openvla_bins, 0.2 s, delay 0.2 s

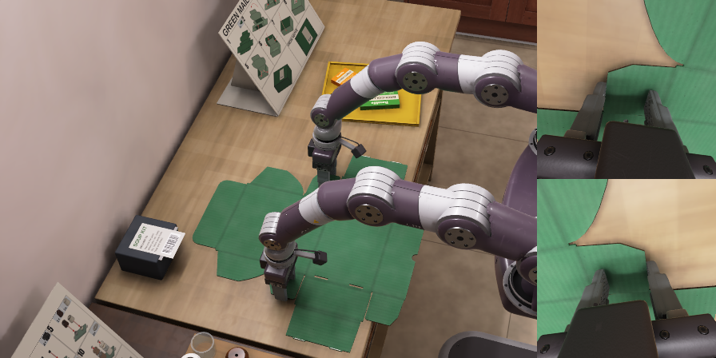R 152 -3 1954, 6 71 71, 34 -68 65, 48. L 38 244 1747, 9 61 79, 32 -77 56, 49. Base. Camera 1489, -7 -66 -75

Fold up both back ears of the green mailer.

125 124 117 128 128 128 124 129 117 122 128 128 128 125 128 128 128
